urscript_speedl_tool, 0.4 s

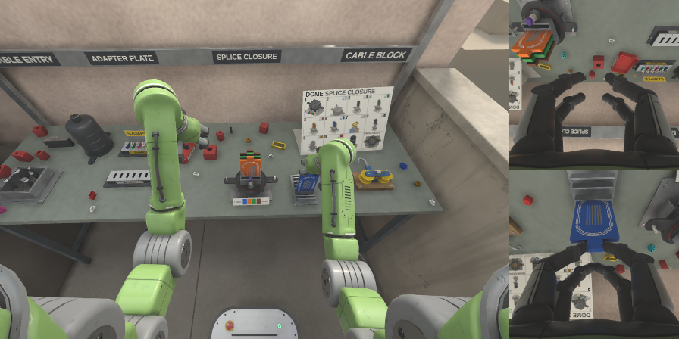R 214 641 504, -1 87 50, -100 0 -3, 18, tips 18 -15 146, 18 19 146, -18 5 146, -18 -5 146. L -189 468 475, 0 87 50, -100 0 0, 29, tips 18 23 147, 18 -22 146, -18 -22 146, -18 22 146. Base. Head 0 52. Camera 1600, 0 79 61, 100 0 0

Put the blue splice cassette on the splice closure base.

speedl(in_tool([-0.076, -0.001, -0.131, 0.00, 0.00, 0.00]), a=5) # right
rq_move(250) # right
set_thumb([0.000, 0.008, -0.005]) # right
set_index([0.000, -0.014, -0.009]) # right
set_middle([0.000, -0.011, -0.010]) # right
set_ring([0.000, 0.014, -0.010]) # right
speedl(in_tool([0.000, 0.000, 0.000, 0.00, 0.00, 0.00]), a=5) # left
rq_move(197) # left
set_thumb([0.000, 0.000, 0.000]) # left
set_index([0.000, 0.000, 0.000]) # left
set_middle([0.000, 0.000, 0.000]) # left
set_ring([0.000, 0.000, 0.000]) # left
set_base([0.000, 0.000, 0.000])
set_head([0.00, 0.00])
